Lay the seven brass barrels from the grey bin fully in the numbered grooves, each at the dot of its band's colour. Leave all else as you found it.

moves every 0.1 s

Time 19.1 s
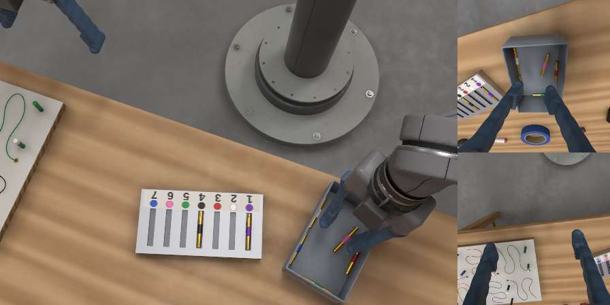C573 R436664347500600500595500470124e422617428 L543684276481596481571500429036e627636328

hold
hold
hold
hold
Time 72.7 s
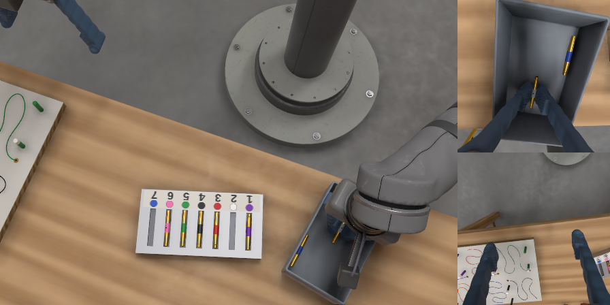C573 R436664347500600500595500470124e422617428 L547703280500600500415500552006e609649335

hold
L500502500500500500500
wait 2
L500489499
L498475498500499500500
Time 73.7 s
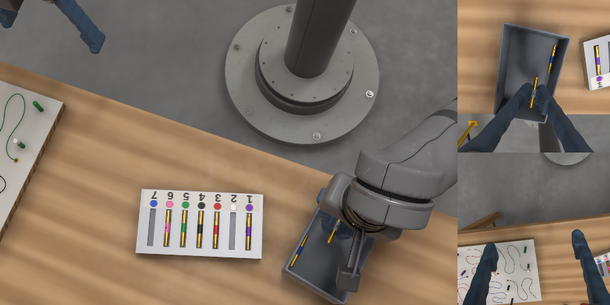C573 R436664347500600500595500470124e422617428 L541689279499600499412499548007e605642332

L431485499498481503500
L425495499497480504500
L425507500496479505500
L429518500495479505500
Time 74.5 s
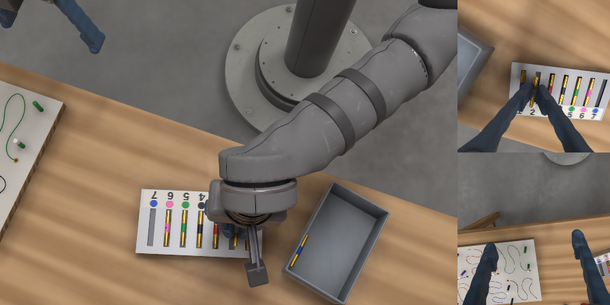C573 R436664347500600500595500470124e422617428 L503696279493599492400493507007e570627340

hold
L498503499
hold
hold
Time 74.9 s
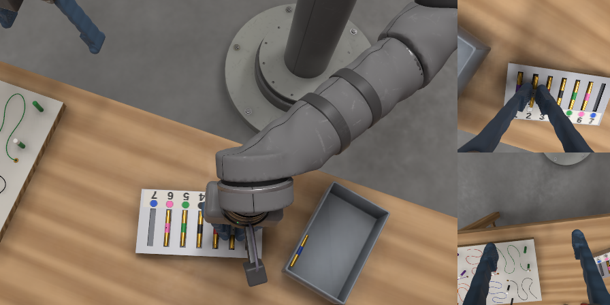C573 R436664347500600500595500470124e422617428 L502697279492599491400493505007e569627340

L500503501
L500505502
hold
L500503501
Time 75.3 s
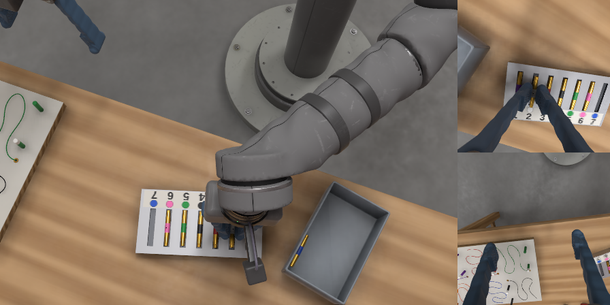C573 R436664347500600500595500470124e422617428 L502698279492599491400493505007e569628341

hold
hold
L500500500500500500510
L500500500500500500507
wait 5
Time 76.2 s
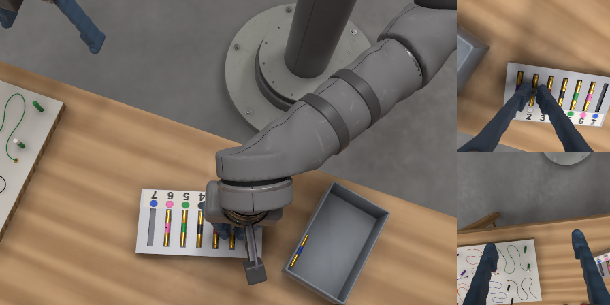C573 R436664347500600500595500470124e422617428 L502698279492599491400492505013e569628341

hold
L500497500
L500481500
L500465500
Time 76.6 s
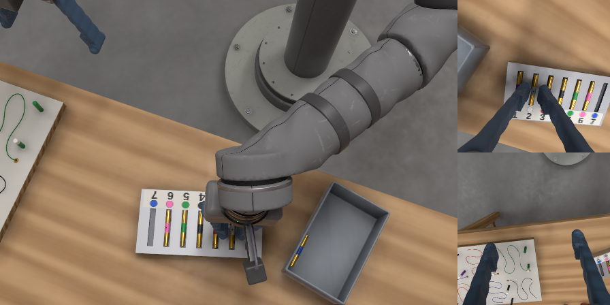C573 R436664347500600500595500470124e422617428 L502697279492599491400493505014e570628340

L500465499
hold
hold
hold
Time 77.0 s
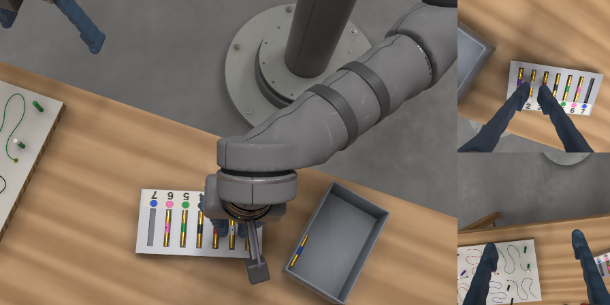C573 R436664347500600500595500470124e422617428 L502689279492599491400493505014e571627339

hold
hold
L505498499501493500486
L510496497501486500500
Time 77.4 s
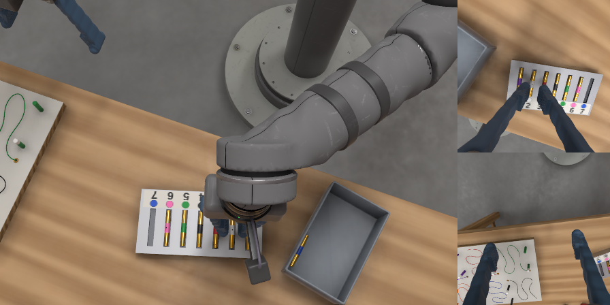C573 R436664347500600500595500470124e422617428 L502688279492599491400493502014e571626339

L516494495502479500500
L520494494503476499500
L524494493503475499500
L526495493503474499500
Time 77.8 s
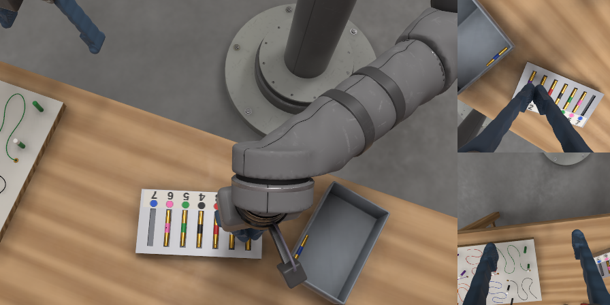C573 R436664347500600500595500470124e422617428 L509686277495600492403493477000e574627337

L528496492503474499500
L528497492503474500500
L529498492503475499500
L529499492503475499500
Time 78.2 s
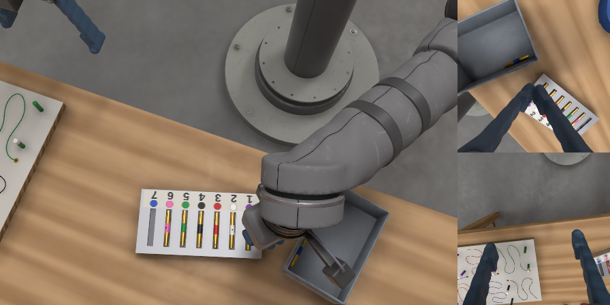C573 R436664347500600500595500470124e422617428 L516685275497600494411494454000e579630335

L529500491503475499500
L527501492503474500500
L526501492503474500500
L524501493503474499500
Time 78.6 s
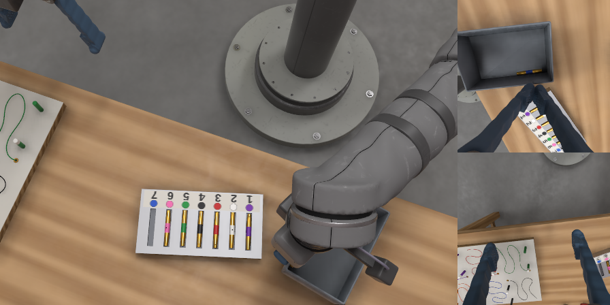C573 R436664347500600500595500470124e422617428 L526685272499600497430497429000e584631333

L521501494503475499500
L517501495503476499500
L511500497503483500500
L506500498502490500500
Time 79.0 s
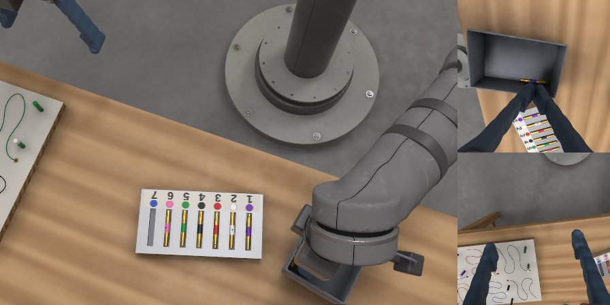C573 R436664347500600500595500470124e422617428 L531686270500600500449500414000e586631333

hold
hold
hold
hold
L501516500499499500500
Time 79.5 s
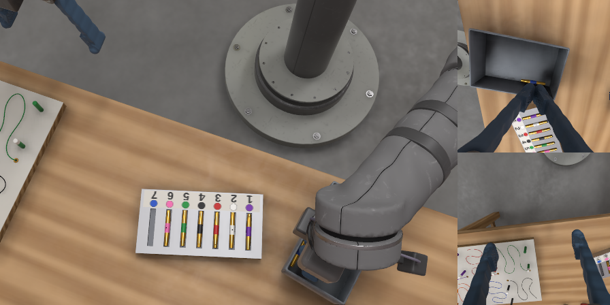C573 R436664347500600500595500470124e422617428 L531686270500600500451500413000e586631332

L501532500
L501542500500498500500
L500541499500499500500
L499532500
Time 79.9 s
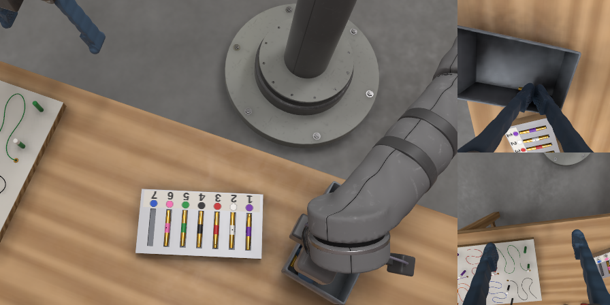C573 R436664347500600500595500470124e422617428 L531697270500600500452500412000e585633334

L499524501
L499514500
L502507499
L514503492
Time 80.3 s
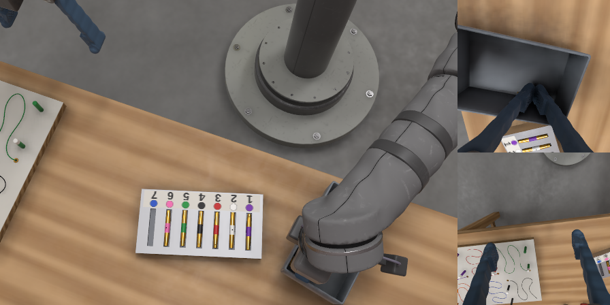C573 R436664347500600500595500470124e422617428 L531701270500600500452500412000e584634334

L525502486
L517497491
L500492500
L488494507
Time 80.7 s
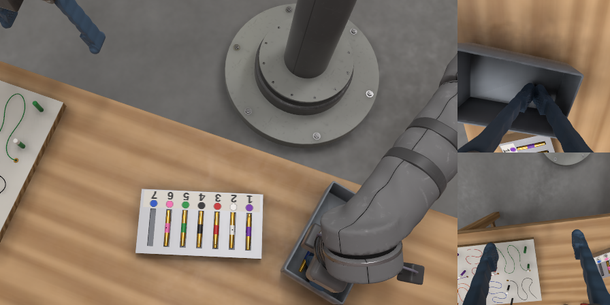C573 R436664347500600500595500470124e422617428 L535700268500600500452500412000e588635333

L489503506
L504507498
L516503492500501500500
L518483493500508500500
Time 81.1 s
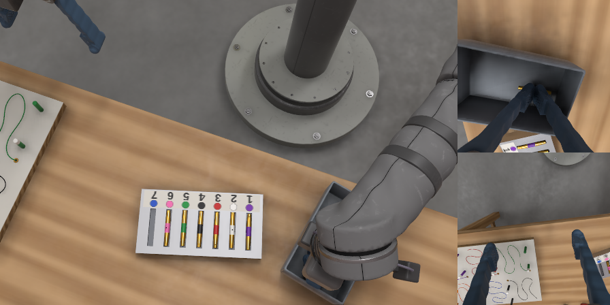C573 R436664347500600500595500470124e422617428 L536701268500600500451500413000e587635334

L514467499500519500500e519499492
L506465502500538500500
L503477503500555499500
L501491502500567499500
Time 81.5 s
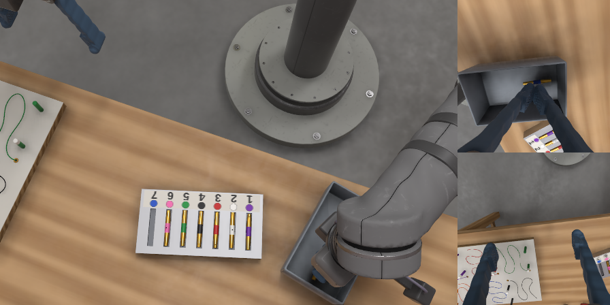C573 R436664347500600500595500470124e422617428 L538692268500600499421500439000e592635332

L500497501500573500500
L500499500500575500500
L500500500501572500500
L500500500501554500500
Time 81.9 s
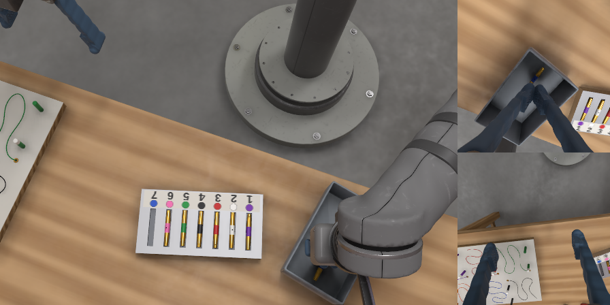C573 R436664347500600500595500470124e422617428 L538692268500600500401500512000e593634331

hold
L500500500500513500500
hold
hold
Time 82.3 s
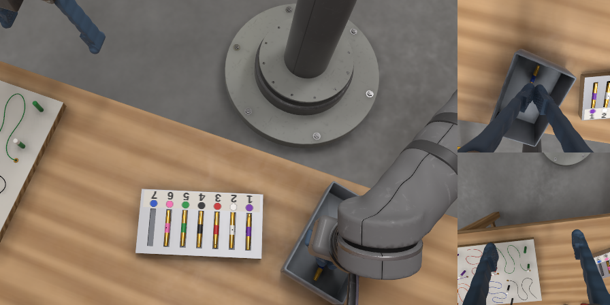C573 R436664347500600500595500470124e422617428 L538692268500600500405500531000e593634331

hold
L500500497494505503514
L499500495489510505500
L498500493484514507500
L497502492483515507500
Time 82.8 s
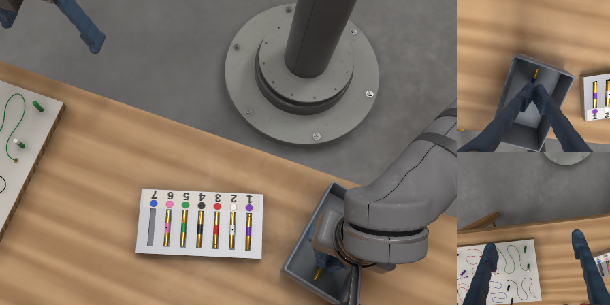C573 R436664347500600500595500470124e422617428 L538692267496600491407499538001e599639332

L496509491485513507500
L496518490489510505500
L497525492493506503500
L498527495
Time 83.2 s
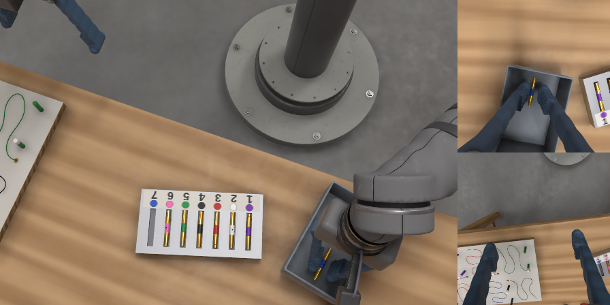C573 R436664347500600500595500470124e422617428 L537696264488597479413500549014e606645333

L500524498498501501500
L500519500
L500511500
hold
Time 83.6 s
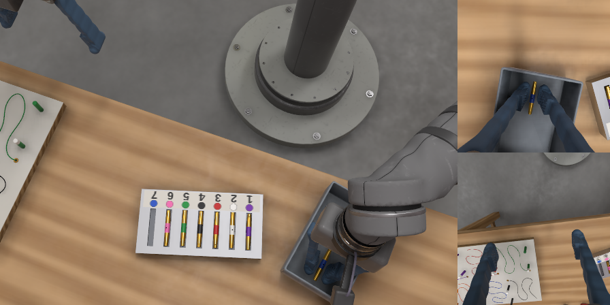C573 R436664347500600500595500470124e422617428 L537702263487597477413500550014e606648335

hold
hold
L500503500500500500493
hold
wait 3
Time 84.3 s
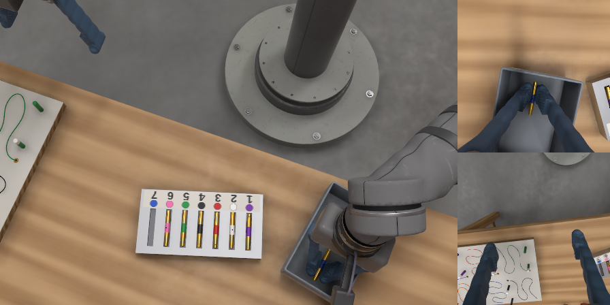C573 R436664347500600500595500470124e422617428 L537702263487596477413500550006e606648335

hold
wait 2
L501489501500500500496
L500475503
L494456505500499501500
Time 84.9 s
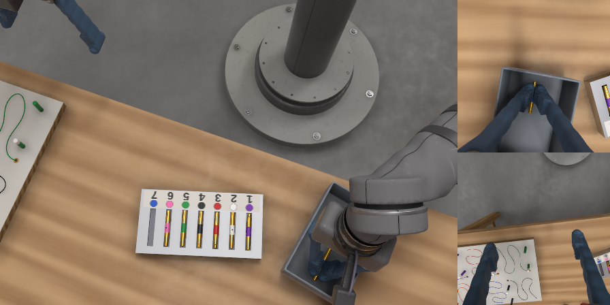C573 R436664347500600500595500470124e422617428 L537700264487596477413500550000e607647334

L484447508499497502508
L464452510498494505500
L456469511498492505500
L465485508498494504500
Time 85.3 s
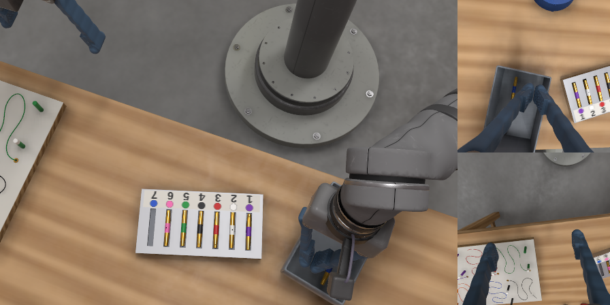C573 R436664347500600500595500470124e422617428 L529686266484595475411497546006e603643333

L481495504
hold
hold
hold
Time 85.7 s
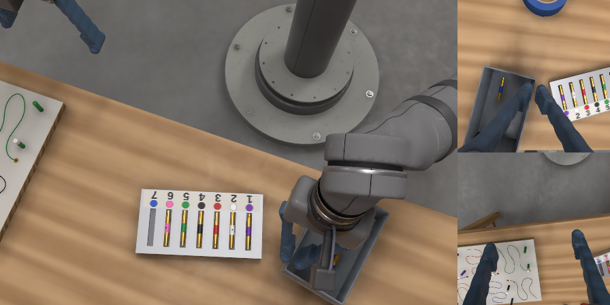C573 R436664347500600500595500470124e422617428 L524684267484595473410497543006e600643333

hold
L506503499502500493494
L513506498505501486500
L520509496507501481500
